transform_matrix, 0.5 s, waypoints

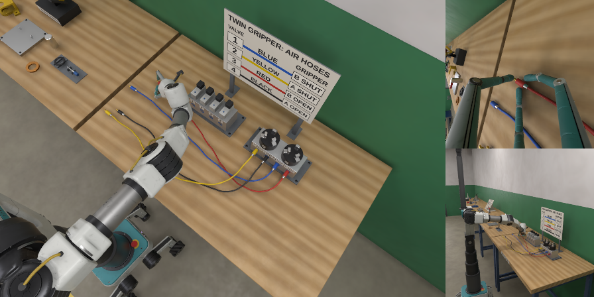R 711 265 896, 22 71 -66, -20 -63 -75, 27, tips 0 -22 200, 17 8 199, -18 8 199. Camera 319 -464 1998, 29 25 -92, 67 -74 1
matrix: 0.956 -0.196 0.220 0.711 -0.295 -0.635 0.714 0.265 0.000 -0.748 -0.664 0.896; gripper: 0.027; thumb: 0.000 -0.022 0.200; index: 0.017 0.008 0.199; middle: -0.018 0.008 0.199

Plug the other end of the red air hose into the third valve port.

matrix: 0.956 -0.198 0.217 0.710 -0.294 -0.636 0.713 0.265 -0.003 -0.745 -0.667 0.890; gripper: 0.021; thumb: 0.000 -0.017 0.199; index: 0.013 0.008 0.199; middle: -0.014 0.009 0.199
